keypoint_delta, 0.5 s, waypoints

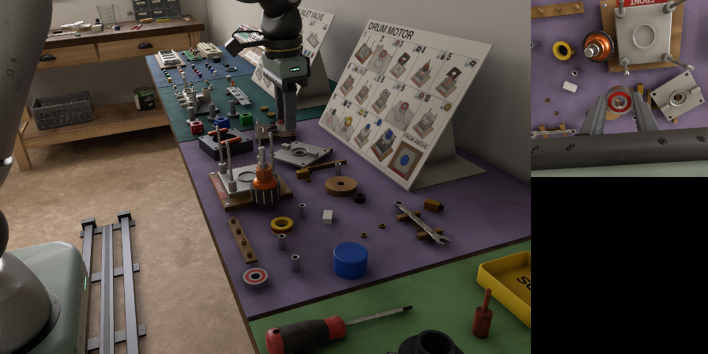R 20 284 779, 0 100 0, -30 0 95, 33. Camera 442, -3 46 89, 100 7 0

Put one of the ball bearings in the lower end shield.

R419510530499500510505500491
